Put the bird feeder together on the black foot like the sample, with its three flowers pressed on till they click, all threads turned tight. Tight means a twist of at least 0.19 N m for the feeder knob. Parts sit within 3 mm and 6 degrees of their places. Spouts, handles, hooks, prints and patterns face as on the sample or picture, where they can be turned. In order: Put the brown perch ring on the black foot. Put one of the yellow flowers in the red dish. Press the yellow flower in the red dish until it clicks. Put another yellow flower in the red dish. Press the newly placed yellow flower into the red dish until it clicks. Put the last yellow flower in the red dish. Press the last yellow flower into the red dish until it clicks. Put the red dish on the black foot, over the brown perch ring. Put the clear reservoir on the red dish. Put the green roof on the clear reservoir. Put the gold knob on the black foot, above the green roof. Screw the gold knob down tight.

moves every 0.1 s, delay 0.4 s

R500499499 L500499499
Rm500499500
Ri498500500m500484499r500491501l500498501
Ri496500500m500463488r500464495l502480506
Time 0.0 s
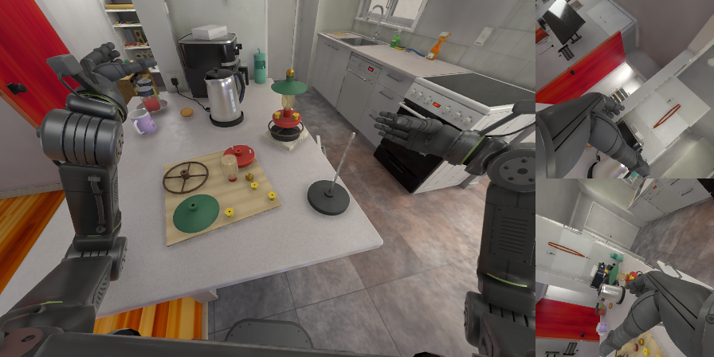C547 R569544337407485533525538589081t513490603i518589604m503590605r489590602l476588586e609600254 L439519351543483589590512459081t513510603i518411604m503411605r489410602l476412586e412596283

Ri496500500m501452468r502446473l505455497 L499500498
Ri497500500m502463463r502455456l506448474
Rm502483472l504465460
hold
Rm500498494l500499486
Rm500499496r500500498l501500498
R499497498r500500498l501500498 L500496499
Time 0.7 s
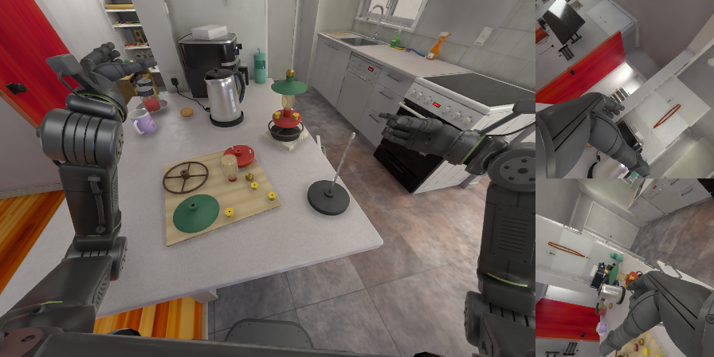C547 R569544338407485533525538589061t513490603i513589604m505539573r491534570l481536575e609600254 L438519351543483589590512459081t513510603i518411604m503411605r489410602l476412586e412597283

R499490498e500491501 L500489499e501490501
R499481499r500500498e500481501 L500480499e500481501
R500472499l500500499e500473501 L499473498e500474501
R500469498e501471502 L499469498e500471502
R500470498r500500499e501472502 L499470498e501472502
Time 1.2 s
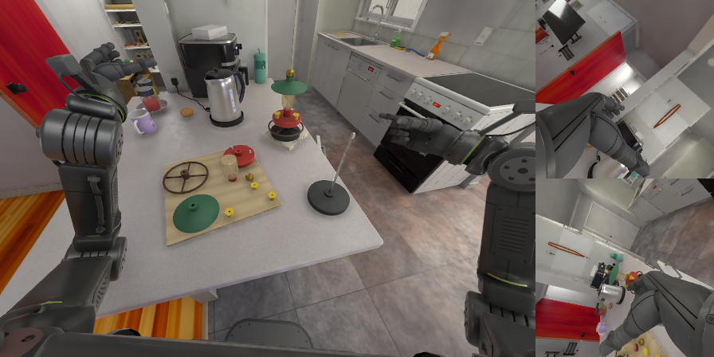C547 R569544337407485533525538589060t513489603i513589604m505536563r491533559l482532552e609600254 L438519351543483589590512459081t513510603i518411604m503411605r489410602l476412586e412596283

R500476499e499475499 L500476499e500476498
R499485499r500501499e498483498 L500486499e500485496
hold
hold
hold
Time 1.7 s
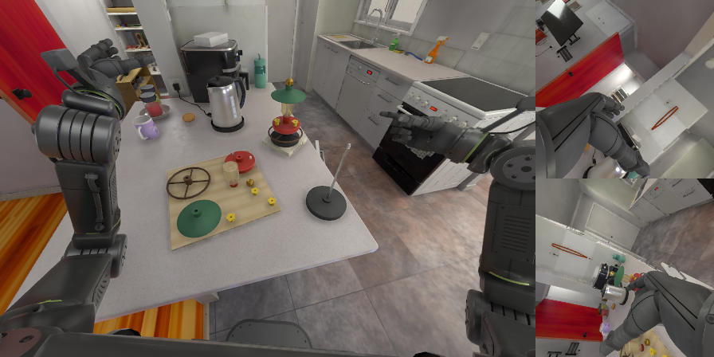C547 R569542337407486533525538589060t513489603i513589604m505536563r491533557l482532550e609599255 L438517351543483589590512459081t513510603i518411604m503411605r489410602l476412586e412595284

R500499499
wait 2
B500503498
B502513493
L498499499 B505527484
B508540476
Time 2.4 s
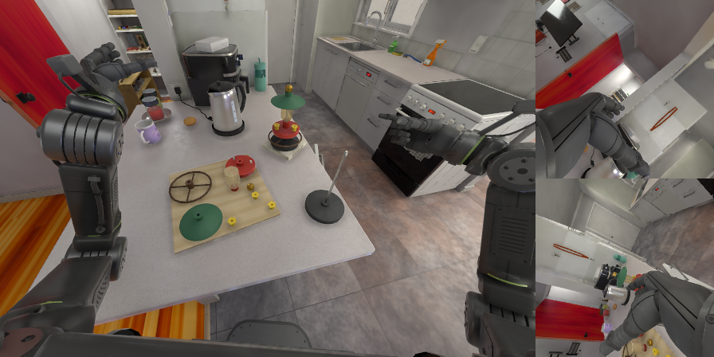C547 R569544337407485533525538589060t513489603i513589604m505536563r492534556l482532550e609600254 L439519351543483589590512459081t513510603i518411604m503411605r489410602l476412586e412596283

B509550471
B510555468
B510555468
B510549471
B508540476
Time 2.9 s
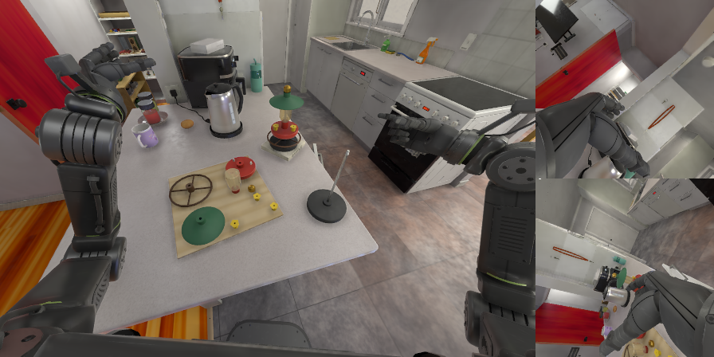C547 R568544338407485532525538589060t513489603i513589604m505536563r492534556l482532550e606600255 L438518351543483589590513459081t513510603i518411604m503411605r489410602l476412586e409597284

B505528483
B502514491
hold
hold
hold
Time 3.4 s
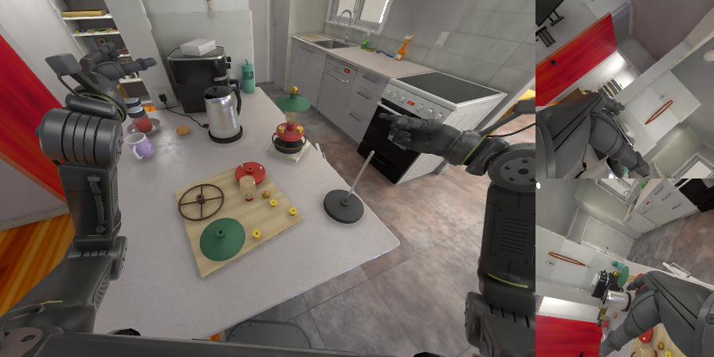C548 R568544336407485533525539589060t513489603i513589604m505536563r492534556l482532550e607600250 L438519350543484589590512459081t513510603i518411604m503411605r489410602l476412586e409596281

hold
hold
hold
hold
hold
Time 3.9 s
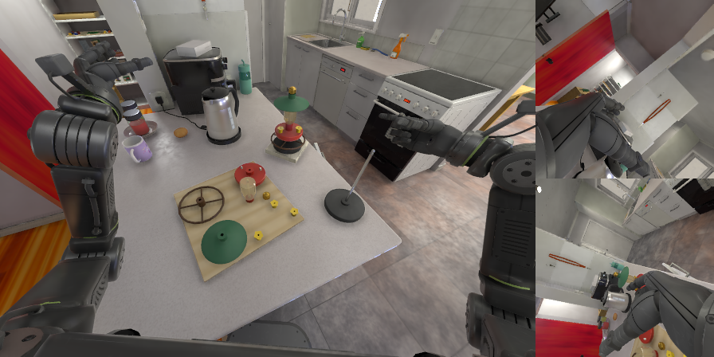C547 R567544336407485533525538589060t513489603i513589604m505536563r492534556l482532550e606600252 L437518349543483589590513459081t513510603i518411604m503411605r489410602l476412586e408597281

hold
hold
hold
hold
R493502499501499498500t500502500i500499500
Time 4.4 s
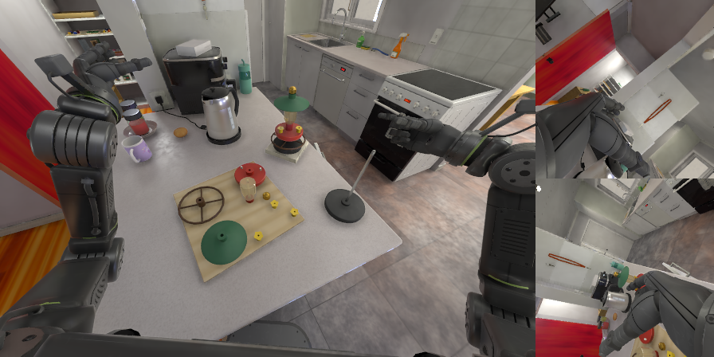C547 R567544336407485533525538589060t513489603i513589604m505536563r492534556l482532550e607600252 L437518349543483589590512459081t513510603i518411604m503411605r489410602l476412586e409596281

R486506499501498496500t500507501i500493501 L499500498
R474511501503496493500t500512501i500488501
R462517502504494489500t500515501i500485501
R449522503505492486500t500513500i500486500
R441526504505490483500t500509500i500497500
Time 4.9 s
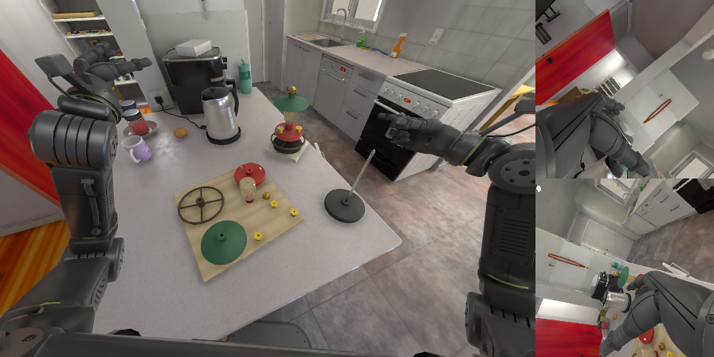C547 R567544336406486532525538589060t513490603i513588604m505536563r492534556l482532550e607600252 L437518349543483589590512459081t513510603i518411604m503411605r489410602l476412586e409597281

R436528504506489482500t500513499i500487499m500500498r500500499l500501499
R434529504506489481500t500503500i500497500m500500499r500500499l500501500
R433530503507489481500t500508500i500491500
R433530503507489481500t500499500i500502500r500500501
R433530504507489481500t500499500
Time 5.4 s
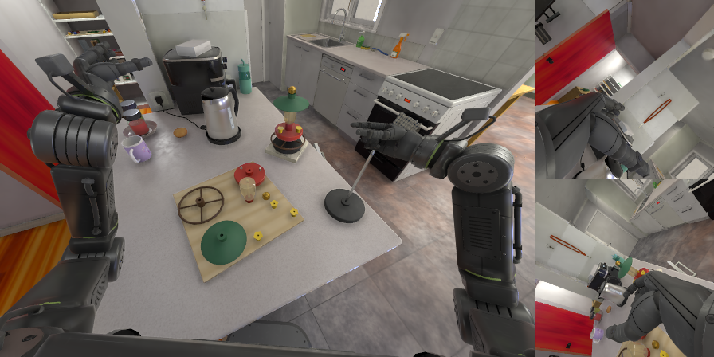C547 R549553337402501522521528594033t513508604i513571605m505536563r492534556l482532550e603601257 L437518349543483589590512459081t513510603i518411604m503411605r489410602l476412586e409596281

R433530504506489481500
R434531504506489481500
R435533503506489481500
R437536503507489481500
R438539503507489481500
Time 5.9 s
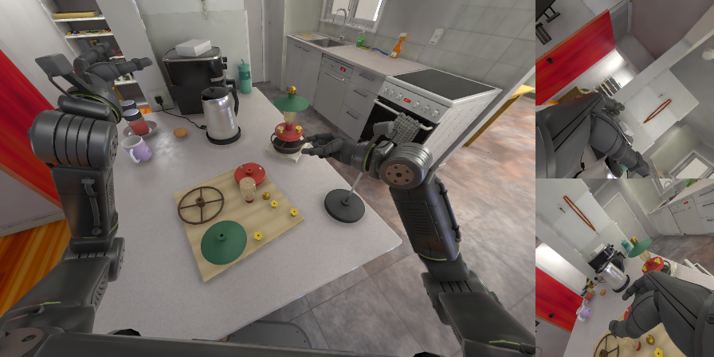C547 R522566339404526508512514598025t513513604i513566605m505536562r492534556l482533550e593602269 L437518349543483589590512459081t513510603i518411604m503411605r489410602l476412586e409596281

R439541503507489481500
R440542503506489480500
R440543503507490480500
R440543503507490480500
R440543503507489481500
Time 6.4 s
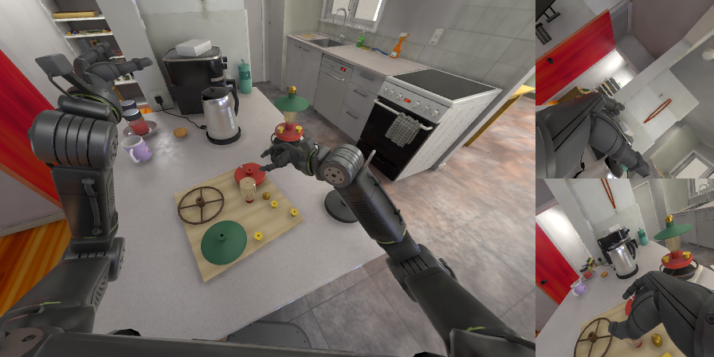C547 R496581341414550497498504600027t513512604i513567605m505536562r492534556l482533550e579602279 L437518349543483589590512459081t513510603i518411604m503411605r489410602l476412586e409596281

R440543503506489481500
R440543502506489481500
R440542502507490481500e452480517
R444539502507490483500e457472520
R451535502506492485500e461467520
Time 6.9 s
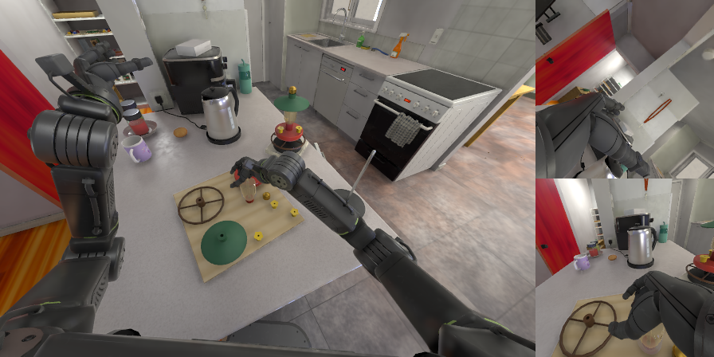C547 R472600343432572490482497598027t513512604i513567605m505536562r492534556l482533550e562600287 L438518349543483589590512459081t513510603i518411604m503411605r489410602l476412586e410596281

R464527502505494488500e470469516
R475519501503496492500e478474512
R486510500502498495500
hold
R498501499
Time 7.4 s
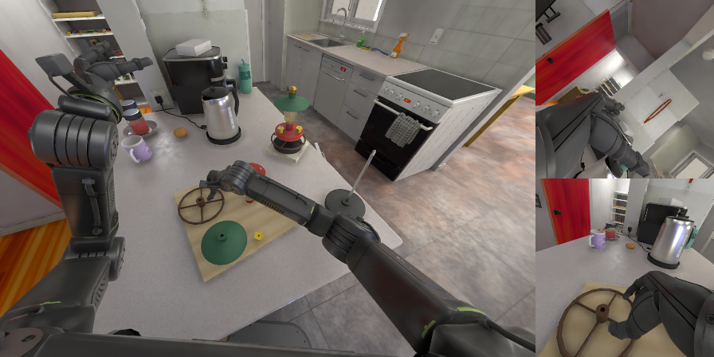C547 R450616344453587488467495594027t513512604i513567605m505536562r492534556l482533550e544589294 L438518349543483589590512459081t513510603i518411604m503411605r489410602l476412586e410596281

hold
hold
hold
hold
hold
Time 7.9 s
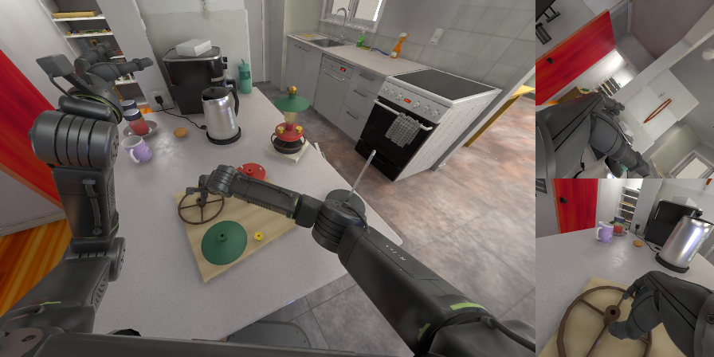C547 R446620344458590489465495593027t513512604i513567605m505536562r492534556l482533550e541586295 L438518349543483589590512459081t513510603i518411604m503411605r489410602l476412586e410596281

R498501498
R498501497
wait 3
R497504499
R495509499t500503500i500498500e497496502
R492516498t500505500i500496500e495494502
R491519498i500496500e493493503
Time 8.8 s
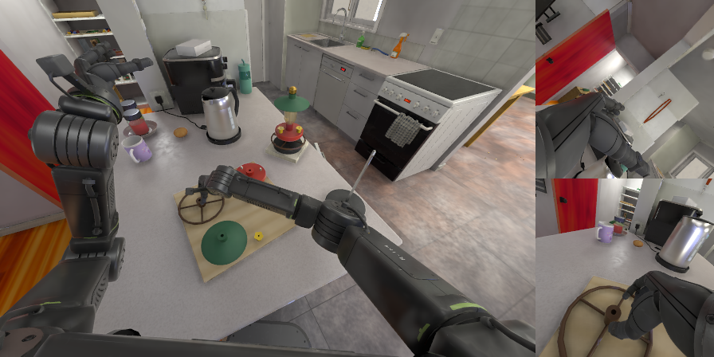C547 R445620344458590489465495593027t513512604i513567605m505536562r492534556l482533550e541586295 L438518349543483589590512459081t513510603i518411604m503411605r489410602l476412586e410596281

R493517498t500504500i500496500e494494502
R496512499t500504500i500496500e497495502
R498507499i500496500e499496501
Rt500504500i500496500
Rt500504500i500496500
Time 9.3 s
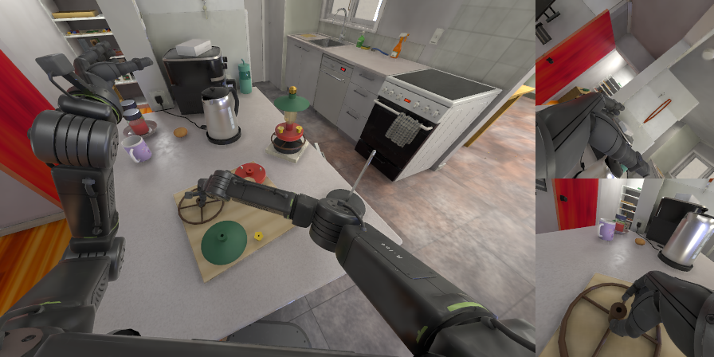C547 R443626344458590489465495593020t513517604i513563605m505536562r492534556l482533550e538584296 L438518349543483589590512459081t513510603i518411604m503411605r489410602l476412586e410596281

Rt500499500
R499500498i500496500
Rt500503500i500499500r500500499
Rt500509499i500495499m500500499r500500498l500500499
Rt500508499m500500497r500500497l500500498
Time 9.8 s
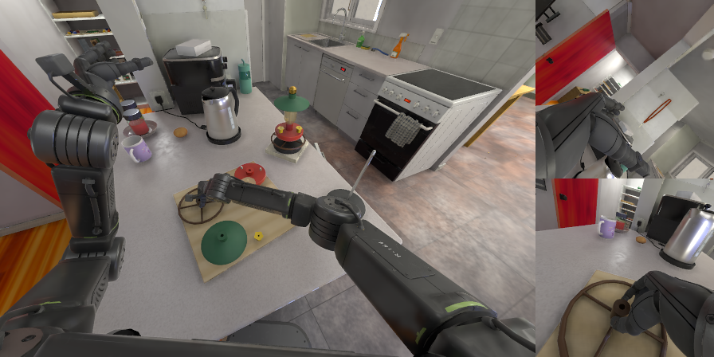C547 R443628344458590489465495593015t513519605i513558605m505536562r492534556l482533550e538583296 L438518349543483589590512459081t513510603i518411604m503411605r489410602l476412586e410596281

Ri500495499
Ri501494499m500500497r500500498l501500498
R499497499i501493499m500500497r500500498l501500498
R500492498t501506499r500500498e502492505
R499481498r500500498l500500498e505483509
R500468498t501507498m500501498r500501498e506477512
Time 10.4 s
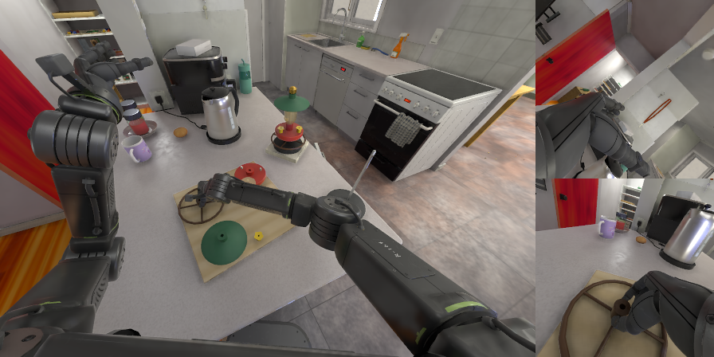C547 R443628344458590489465495593013t512521605i513557605m505536559r492534553l482533548e538583296 L438518349543483589590512459081t513510603i518411604m503411605r489410602l476412586e410596281

R500455499i501493498l500500498e507473513
R500444499t501509498i501492498r500501498l500501498e507462516
R503440498t501510498i501491497m500501498e510458516
R509440498500501500500t501511497i501490497r500501498e515455515
R521447498499504500500t500512497i501489497l500501499e525458513
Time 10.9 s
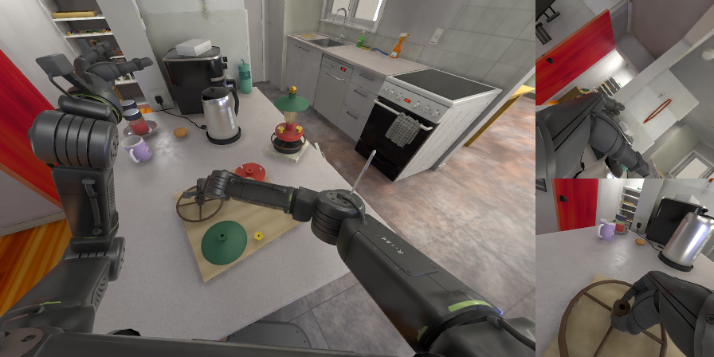C547 R443621344458590489465495593013t513521605i513557606m505537556r492534550l482533546e540577299 L438518349543483589590512459081t513510603i518411604m503411605r489410602l476412586e410596281

R535455498499506500500t501512497m500500499e537467510
R549464497500508500500r500501499e550478506
R560470497500510500500l500500499e558485502
R566473497500511499500e561487498
R569475497499511499500e563490493
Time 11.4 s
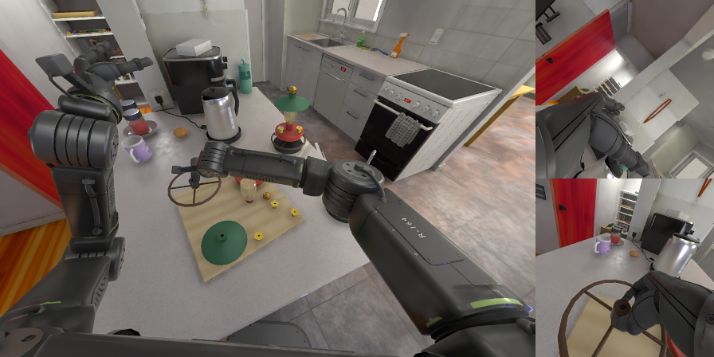C547 R447597344458590490467495594013t513522604i513556605m505538554r492535548l482535544e548559305 L438518349543483589590512459081t513510603i518411604m503411605r489410602l476412586e410596281

R570476497499511499500e562490489
R570476497499512499500e561490485
R570476497500512499500e560489481
R570476497500512499500e558489477
R570476498500512499500e556489474
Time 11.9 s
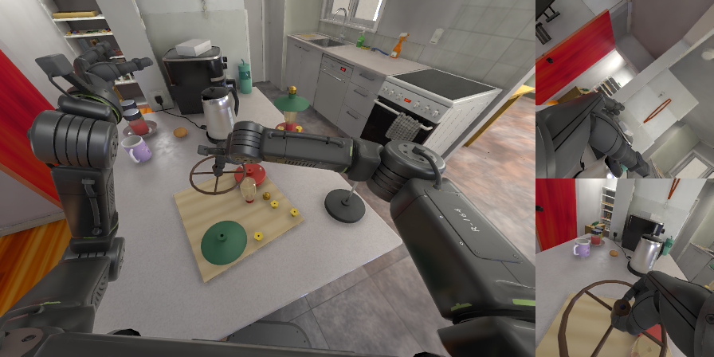C547 R473585344457590496481495598013t513522604i512556605m505538553r492536547l481535543e571553304 L438518349543483589590512459081t513510603i518411604m503411605r489410602l476412586e409596280

R569476497499512500500e554482469
R569476497499511500500e552480465
R569475497500511500500e550481461
R570475498500512499500
R570476498500512499500
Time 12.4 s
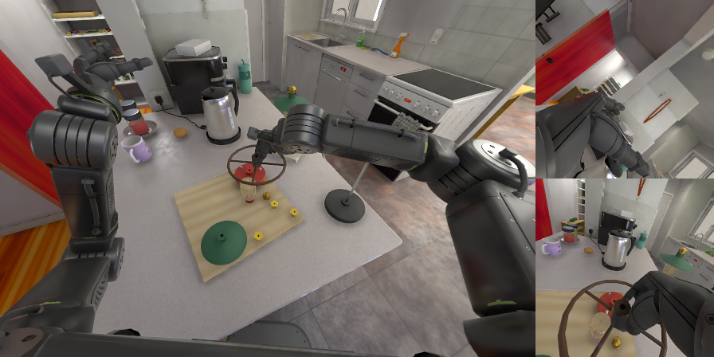C547 R499575343457590503497495600013t513522604i512556605m505538553r492536547l481535543e590549298 L438518349543483589590512459081t513510603i518411604m503411605r489410602l476412586e409596281

R568478498500512499500
R566481498500511499500
R562486498499510500500t500512497i502488497
R558493497499510500500
R555498497500509500500
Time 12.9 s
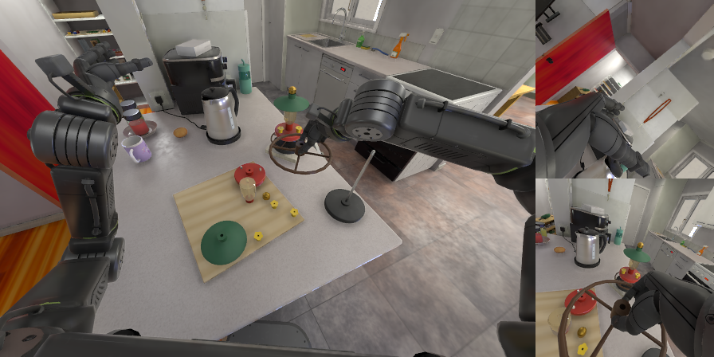C547 R528565343458590510513495599013t513522604i512556605m505538553r492536547l481535543e610542283 L437518349543483589590512459081t513510603i518411604m503411605r489410602l476412586e409596281

R552502498500509499500e518503466
R549503498500508499500
R544503498500507499500
R535502498500506500500
R525502498
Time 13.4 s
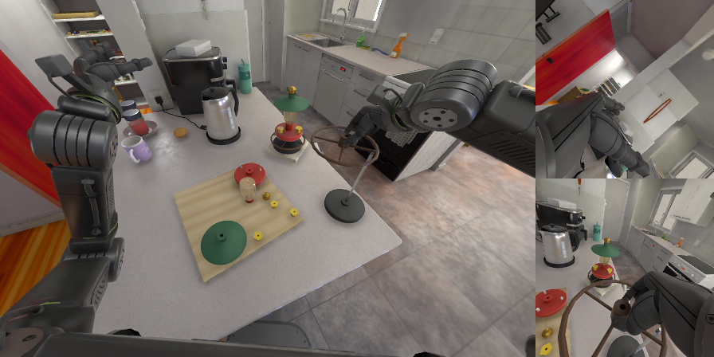C547 R554560343459590516528496596013t512522604i513556605m505538553r492536547l481535543e622543266 L437518349543483589590512459081t513510603i518411604m503411605r489410602l476412586e409596281

R515501498500503500500
hold
R502500499500501499500
hold
hold
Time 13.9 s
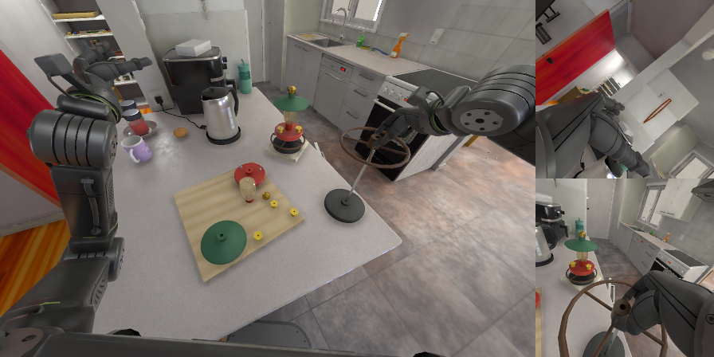C547 R573561342461590520537496593013t512522604i513556605m505538553r492536547l481535543e627544254 L437518349543483589590512459081t513510603i518411604m503411605r489410602l476412586e409596281

hold
hold
hold
R497499498
hold
hold
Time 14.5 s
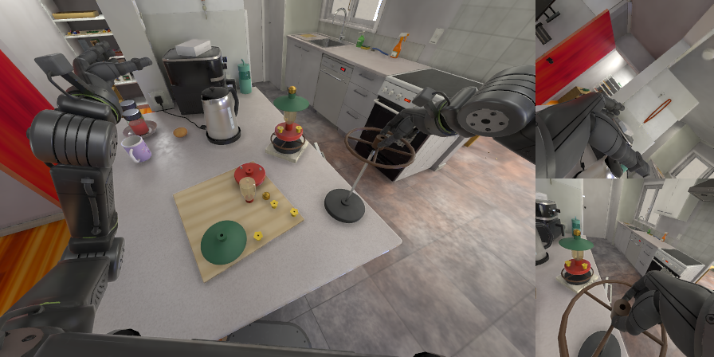C547 R574561342462590520538495592013t512522604i513556605m505538553r492536547l481535543e627544254 L437518349543483589590512459081t513510603i518411604m503411605r489410602l476412586e409596281

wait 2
R498500499
R497502499
R497504499
R496506498
R497507498
R497507498
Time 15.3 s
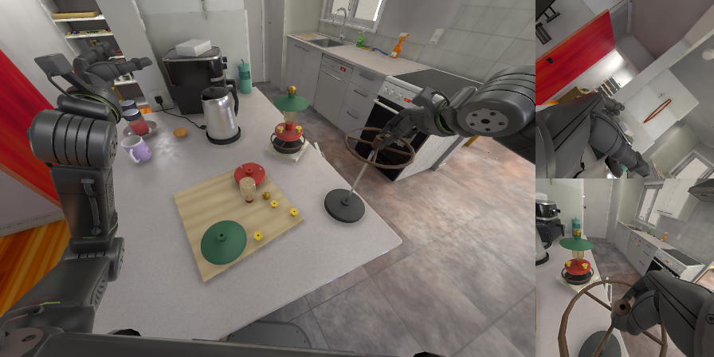C547 R574561342462590520538495592013t512522604i513556605m505538553r492536547l481535543e627544254 L437518349543483589590512459081t513510603i518411604m503411605r489410602l476412586e409596281

R498507498
R498507498
R499505499
R499503499
hold
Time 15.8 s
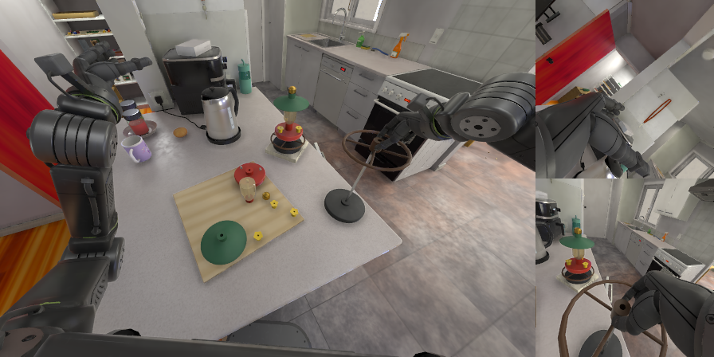C547 R573564342462590520538495592013t512522604i513556605m505538553r492536547l481535543e627544254 L437518349543483589590512459081t513510603i518411604m503411605r489410602l476412586e409596281

hold
hold
R498503498
R498508498
R498519498
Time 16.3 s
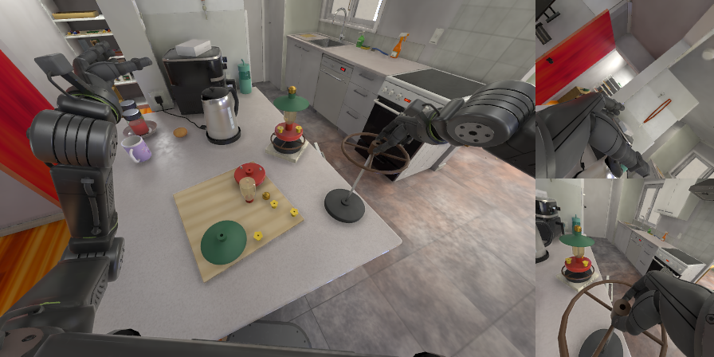C547 R573566342462590520538495592013t512522604i513556605m505538553r492536547l481535543e627545254 L437518349543483589590512459081t513510603i518411604m503411605r489410602l476412586e409596281

R498531498
R498544498500499500500
R498554498
R498559498500499500500
R498561498500499500500
R498562498500498500500
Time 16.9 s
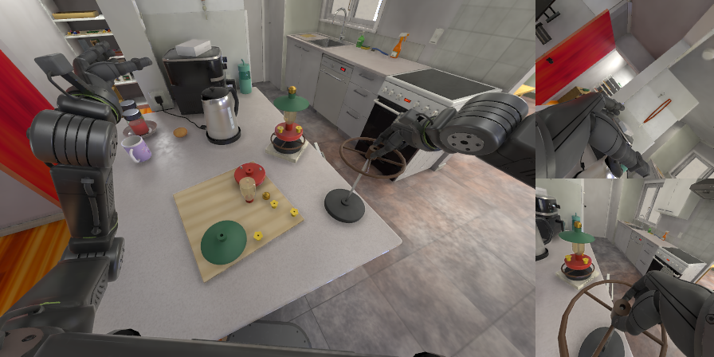C547 R573573342462590520538495592013t512522604i513556605m505538553r492536547l481535543e628548253 L437518349543483589590512459081t513510603i518411604m503411605r489410602l476412586e409596281

R498562498e497514506
R499561498
R499558498501499500500
R499550498
R498539498
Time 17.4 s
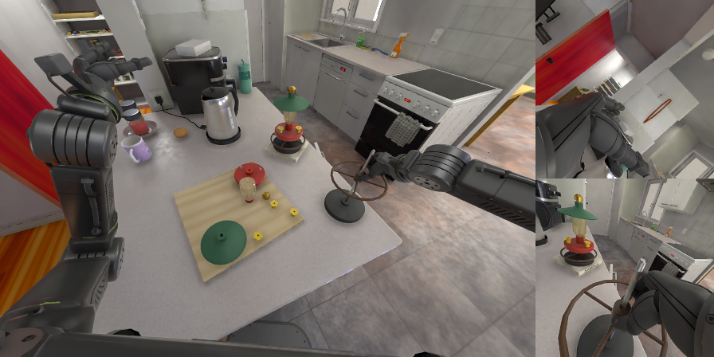C547 R573595342462590519536496593013t512522604i513556605m505538553r492536547l481535543e628553252 L437518349543483589590512459081t513510603i518411604m503411605r489410602l476412586e409596281

R499524498
R499513498t501509498i501491498
R498506498t500503499i500497499
Rt500499500i500501500
Rt500498500i500501500
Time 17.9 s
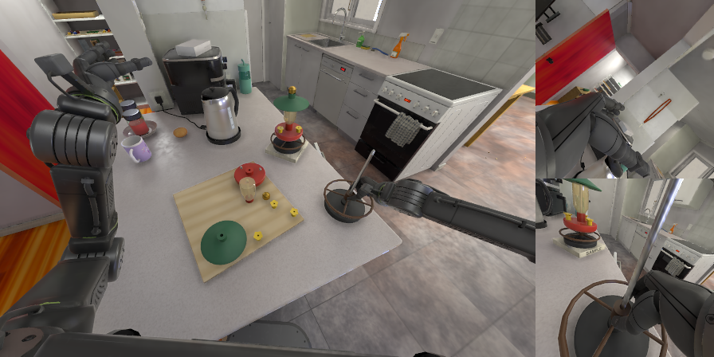C547 R573619342461590519535495594013t512522604i513556605m505538553r492536547l481535543e626560254 L437518349543483589590512459081t513510603i518411604m503411605r489410602l476412586e409596281

Rt500498500i500502500
Rt500498500i500502500
Rt500495500i500505500m500500501r500499501l500500501
Rt500493500i500507500m500499504r500499504
R499500499m500500505r500499503l500499503
Rm500500505r500498503l501498505
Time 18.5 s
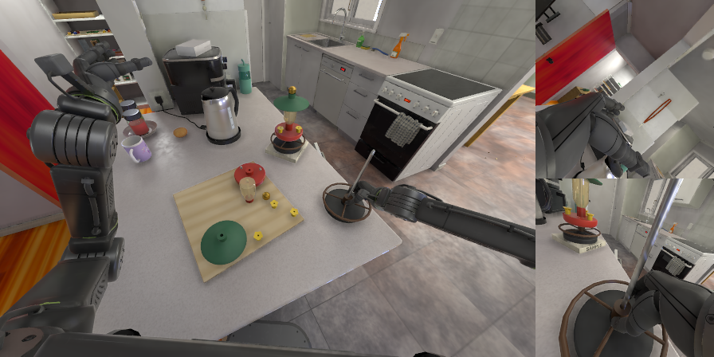C547 R573621342461590519535495594016t512520604i512559605m505538553r492536547l481535543e626561254 L437518349543483589590512459081t513510603i518411604m503411605r489410602l476412586e409596281

Rt501498500m500500505r500499504
R500499498i500501500m500499504r500499504l500500503
R503497497m500499503l500500501
R508494494r500500502l500500501
R514490491
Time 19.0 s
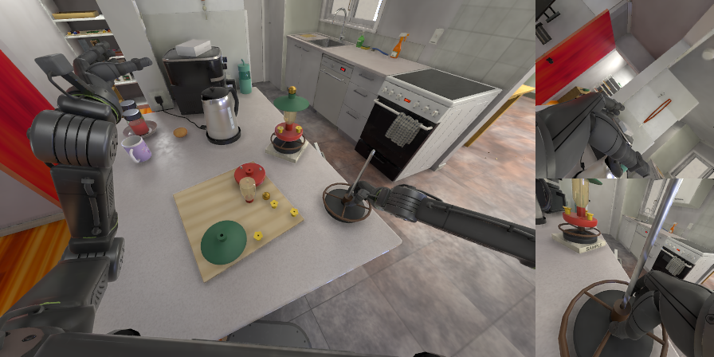C547 R573622342461590519535495594026t512513604i512566605m505537559r492534552l482533547e626561254 L437518349543483589590512459081t513510603i518411604m503411605r489410602l476412586e409596281

R514486486500499499500l500500501
R509485479499497499500
R498486471499496499500t500502500i500499500
R482488464499494498500t500506500i501494500m500500499r500500499l501500500
R467492463499493498500t500501500i500499500m500500501r499500500l501500501
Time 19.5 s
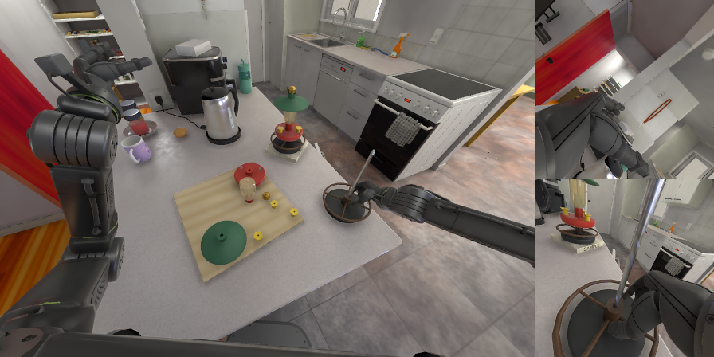C547 R576619341461590519535495594027t513512604i512567605m505536562r492534555l482533549e627559252 L437518349543483589590512459081t513510603i518411604m503411605r489410602l476412586e409596281

R456498468499491498500t500505500i500495500m500500499l501500500
R448504478499491498500t500499500i500501500m500500501r500500501l500500501
R443509492499491497500e489515538
R440513504499491497500e482518551
R437515512499491497500
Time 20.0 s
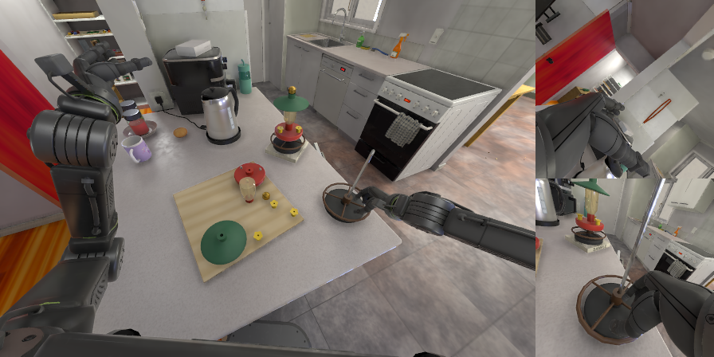C547 R570614327462591515527495596022t513515604i513564605m505536562r491534555l482533550e630556244 L437518349543483589590512459081t513510603i518411604m503411605r489410602l476412586e409596281

R439516515499491498500
R443515514499492498500
R452512512500493498500
R464508508500495498500
R477505505
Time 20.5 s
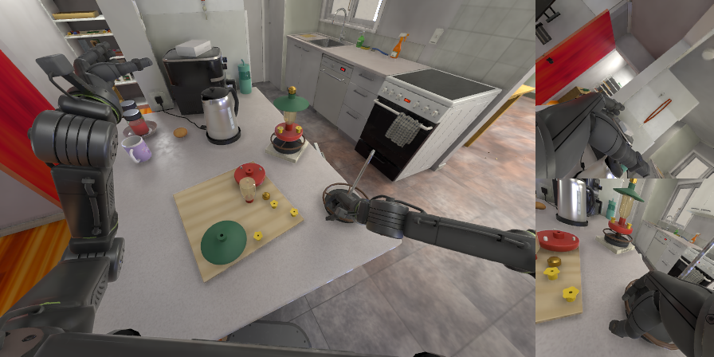C547 R549619328464593510515496599023t513515604i513564605m505536563r492534556l482533550e624562258 L437518349543483589590512459081t513510603i518411604m503411605r489410602l476412586e409596281

R488503502500498500500
hold
hold
hold
hold
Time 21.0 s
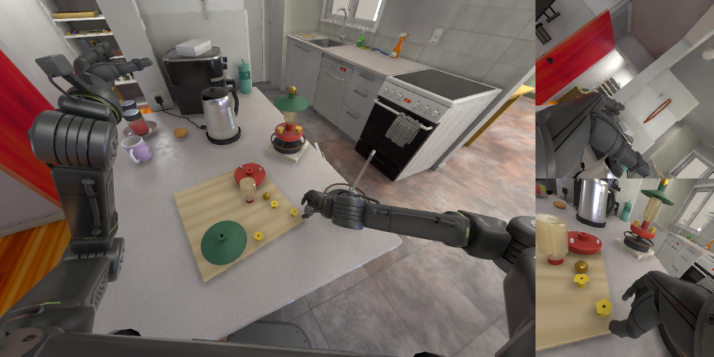C547 R533623332466594506507496600023t513515604i513564605m505536563r492534556l482533550e614569274 L437518349543483589590512459081t513510603i518411604m503411605r489410602l476412586e409596281

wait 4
R496503499
R492505499
R487509499
R484512499501500500500t500503500i500497500e488508510
R485514499t500505500i500495500
R489514499
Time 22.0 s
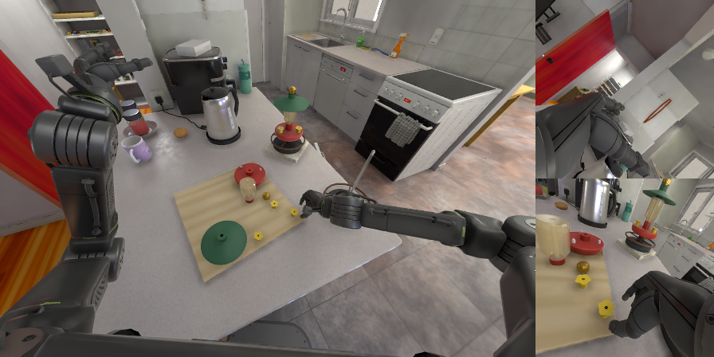C547 R532624332465594506507496600023t513515604i513564605m505536563r492534556l482533550e613570275 L437518349543483589590512459081t513510603i518411604m503411605r489410602l476412586e409596281

R493511499t500504500i500495500
R496508499t500504500i500495500
Rt500504500i500495500
R498502499t500504500i500495500
Rt500504500i500495500
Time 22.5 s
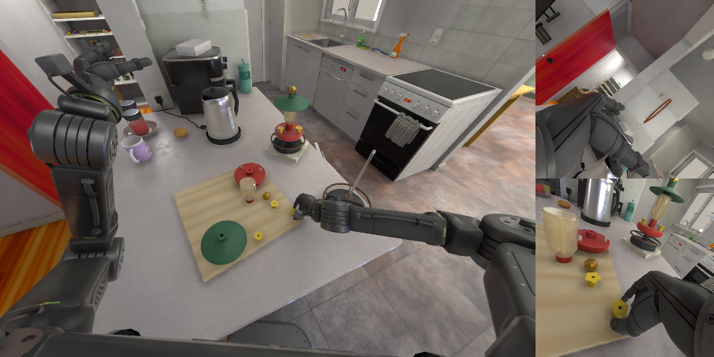C547 R527629332465594506506496600017t513519604i513560605m505536563r492534556l482533550e609573278 L437518349543483589590512459081t513510603i518411604m503411605r489410602l476412586e409596281

Rt500505500i500495500
Rt500505500i501494500
Rt500506500i501494500
Rt500504499i500497499
Rt501509497i501493497m500500499r500500499l500500499
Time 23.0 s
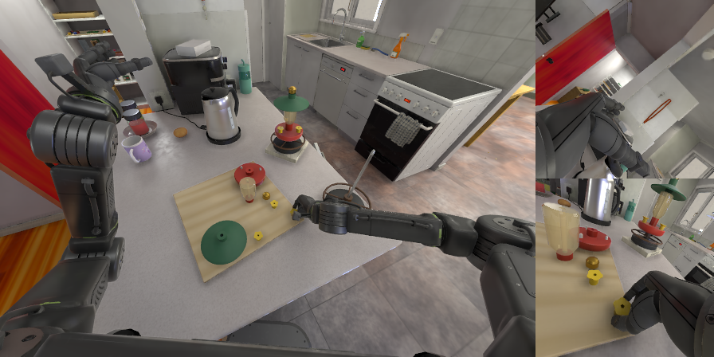C547 R526630333465594506506496600009t513522605i513552606m505536563r492534556l482533550e608574279 L437518349543483589590512459081t513510603i518411604m503411605r489410602l476412586e409596281

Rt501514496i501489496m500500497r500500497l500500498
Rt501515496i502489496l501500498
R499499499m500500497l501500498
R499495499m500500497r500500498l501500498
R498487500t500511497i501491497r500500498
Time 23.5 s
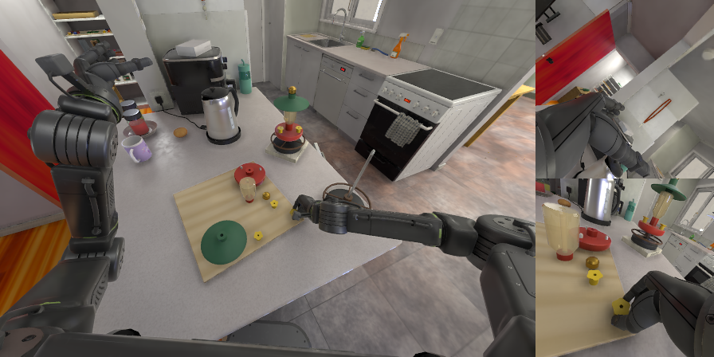C547 R526630333465594506506496600007t513523605i513549605m505536562r492534555l482533550e608574279 L437518349543483589590512459081t513510603i518411604m503411605r489410602l476412586e409596281

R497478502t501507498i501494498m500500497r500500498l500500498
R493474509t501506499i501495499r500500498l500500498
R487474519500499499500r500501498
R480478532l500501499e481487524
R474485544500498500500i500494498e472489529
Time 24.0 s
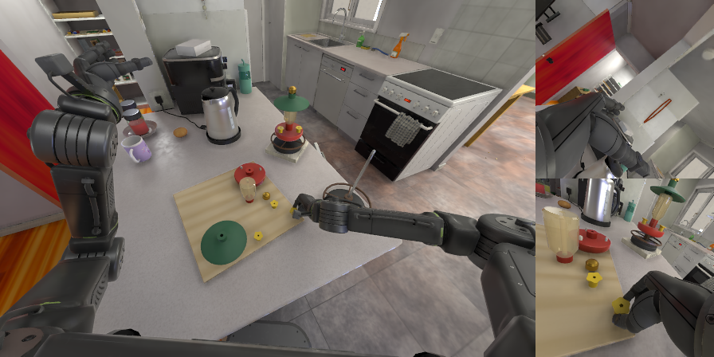C547 R526628333465593506507496600006t512524604i513549605m506537558r492534552l483533547e608574278 L437518349543483589590512459081t513510603i518411604m503411605r489410602l476412586e409596281

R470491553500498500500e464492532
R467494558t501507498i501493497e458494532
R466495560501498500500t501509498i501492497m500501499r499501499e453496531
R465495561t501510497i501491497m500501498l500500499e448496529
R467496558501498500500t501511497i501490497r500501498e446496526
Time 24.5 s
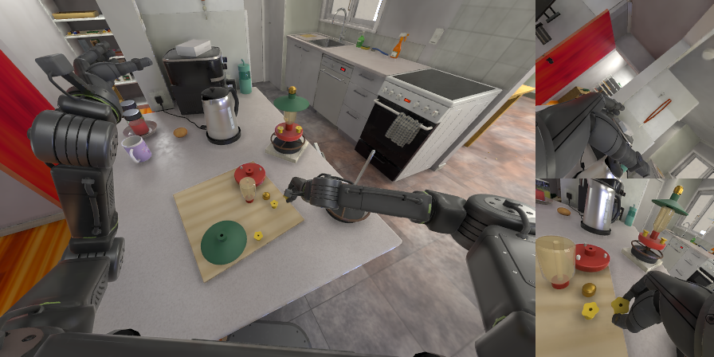C547 R520619345466594505505496600006t513524605i513550606m506537556r492534550l482534545e603569286 L437518349543483589590512459081t513510603i518411604m503411605r489410602l476412586e409596281

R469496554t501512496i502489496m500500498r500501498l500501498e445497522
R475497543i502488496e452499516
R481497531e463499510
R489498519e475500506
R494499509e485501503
